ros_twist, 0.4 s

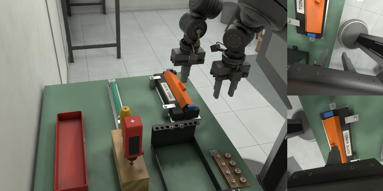R 455 -14 104, 1 0 -100, 97 24 1, 0. L 334 89 118, 0 0 -100, -97 -24 0, 44. Base. Camera 620 811 646, -2 -80 -60, -100 0 3

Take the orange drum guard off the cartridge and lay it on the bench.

right_twist: {linear: {x: -0.018, y: -0.026, z: -0.026}, angular: {x: 0.12, y: -0.60, z: 0.00}}
right_gripper: {position: 0.036}
left_twist: {linear: {x: 0.000, y: 0.000, z: 0.000}, angular: {x: 0.00, y: 0.00, z: 0.00}}
left_gripper: {position: 0.044}
cmd_vel: {linear: {x: 0.000, y: 0.000}, angular: {z: 0.000}}
